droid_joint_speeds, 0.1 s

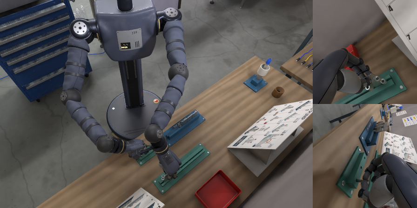R joints 55 21 -53 62 97 -66 -109, 637 -43 42, 44 32 -84, -48 87 8, 0, tips 18 37 106, 19 54 108, 7 44 68, -10 41 61, -21 40 55. L joints 81 -4 -84 33 41 -70 72, 764 47 107, 6 3 -100, -90 -44 -7, 0, tips 15 -40 124, 24 -53 125, 5 -53 126, -10 -41 57, -21 -41 52. Torso joints 691. Camera 1023 -75 1051, -55 14 -82, 22 98 1

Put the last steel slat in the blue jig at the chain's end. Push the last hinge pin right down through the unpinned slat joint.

[0.03, 0.01, 0.00, 0.03, 0.00, -0.02, 0.05, 1.00, 0.000, 0.000, 0.000, 0.000, 0.000, 0.000, 0.000, 0.000, 0.000, 0.000, 0.000, 0.000, 0.000, 0.000, 0.000, 0.14, 0.66, -0.16, 1.34, 0.14, -0.53, 0.46, 1.00, 0.000, 0.000, 0.000, 0.000, 0.000, 0.000, 0.000, 0.000, 0.000, 0.000, 0.000, 0.000, 0.000, 0.000, 0.000, 0.005]
